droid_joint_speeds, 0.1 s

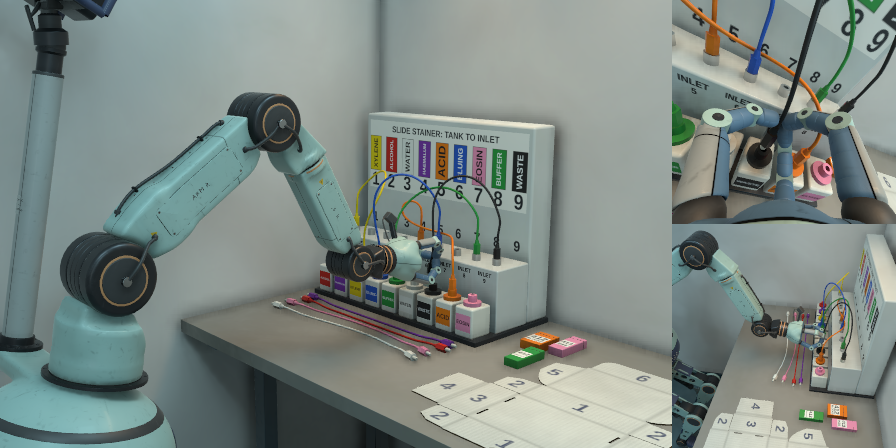R joints 1 37 103 -1 -54 95, 713 -11 158, 99 0 -13, -1 -100 -7, 4, tips 0 -15 134, 5 4 134, -7 6 134. Torso joints 150. Base. Camera -595 -1218 610, 63 75 -21, 76 -65 0

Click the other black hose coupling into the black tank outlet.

[0.00, 0.00, 0.00, 0.00, 0.00, 0.00, 1.00, 0.000, 0.000, 0.000, 0.000, 0.000, 0.000, 0.000, 0.000, 0.000, 0.000, 0.000, 0.000, 0.00]
